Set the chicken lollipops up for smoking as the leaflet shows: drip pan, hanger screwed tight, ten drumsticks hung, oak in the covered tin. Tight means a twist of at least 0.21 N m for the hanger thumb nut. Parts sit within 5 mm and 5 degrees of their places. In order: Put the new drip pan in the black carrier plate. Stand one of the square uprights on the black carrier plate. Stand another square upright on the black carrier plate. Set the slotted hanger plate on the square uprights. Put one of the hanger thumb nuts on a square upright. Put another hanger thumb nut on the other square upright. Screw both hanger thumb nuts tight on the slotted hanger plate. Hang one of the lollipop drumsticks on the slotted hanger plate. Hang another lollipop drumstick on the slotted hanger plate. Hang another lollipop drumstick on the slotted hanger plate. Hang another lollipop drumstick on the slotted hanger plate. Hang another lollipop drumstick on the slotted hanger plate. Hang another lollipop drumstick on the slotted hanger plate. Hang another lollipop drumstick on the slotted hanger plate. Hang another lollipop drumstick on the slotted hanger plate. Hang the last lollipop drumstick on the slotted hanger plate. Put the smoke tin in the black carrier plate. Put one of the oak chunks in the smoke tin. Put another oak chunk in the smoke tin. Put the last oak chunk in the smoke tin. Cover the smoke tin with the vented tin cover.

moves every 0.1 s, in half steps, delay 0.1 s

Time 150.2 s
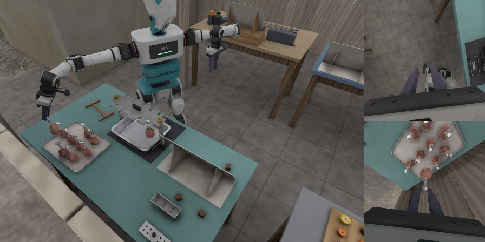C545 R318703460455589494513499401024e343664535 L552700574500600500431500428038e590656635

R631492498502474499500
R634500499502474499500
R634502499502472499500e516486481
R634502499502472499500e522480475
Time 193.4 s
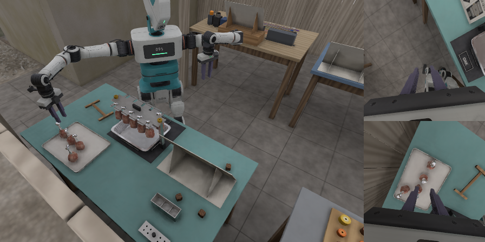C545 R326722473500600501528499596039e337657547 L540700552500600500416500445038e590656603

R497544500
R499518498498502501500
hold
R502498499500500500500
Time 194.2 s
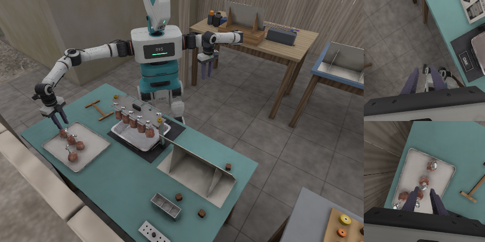C545 R324733472500600500534500594039e336661546 L540700552500600500416500445038e590656603

R502542499
R502548499
R502540499
R500522500
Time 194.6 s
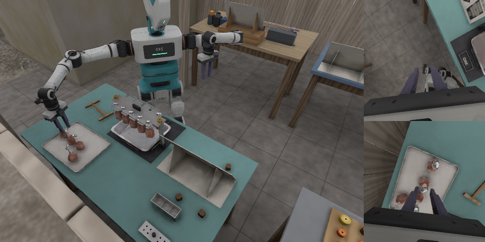C545 R325743472500600500534500594039e337664545 L540700552500600500416500445038e590656603

hold
R500500500
hold
R500500500500498500481
hold
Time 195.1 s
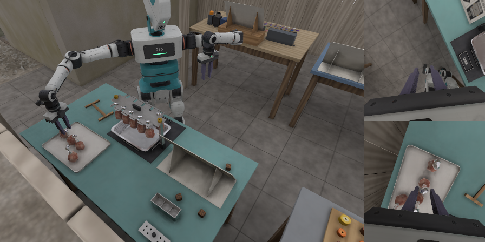C545 R325743472500600500533500594039e337664545 L540700552500600500416500445038e590656603

hold
hold
hold
hold
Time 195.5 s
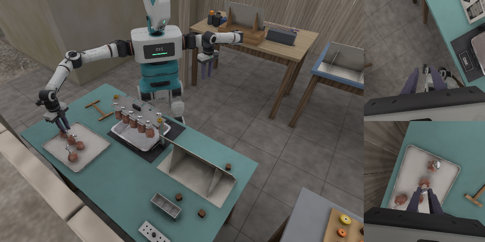C545 R325743472500600500533500594024e337664545 L540700552500600500416500445038e590656603

R500498500
R501478502500498500500
R503450500500492500500
R506416501500474500500
R510390500500454500500
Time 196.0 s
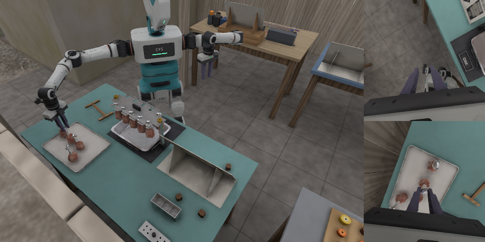C545 R325736472500600500528500596024e336661547 L540700552500600500416500445038e590656603

R511376502500444500500
R514372502500440500500
R514372502500438500500e521448488
R514372502502436499500e532446480
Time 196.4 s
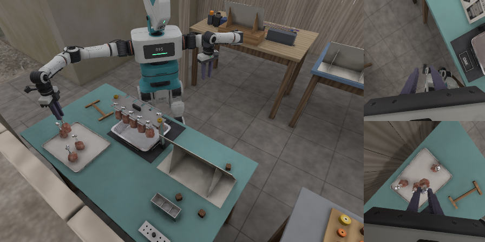C545 R327712473500600499491501600024e337656547 L540700552500600500416500445038e590656603

R525372504500430500500e533446481
R539382507501422502500
R557398509501414502500
R576418510500410500500
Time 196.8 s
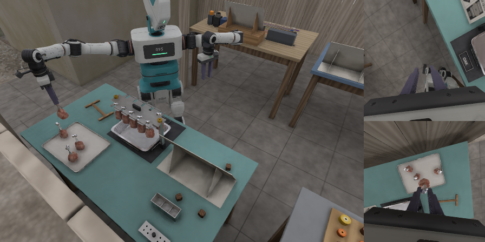C545 R333684474500600500441500581024e344643543 L540700552500600500416500445038e590656603

R588444514500408500500e510470510
R596464515500406500500e505472514
R605482517500406497500e503484508
R610494518500408497500e504494499
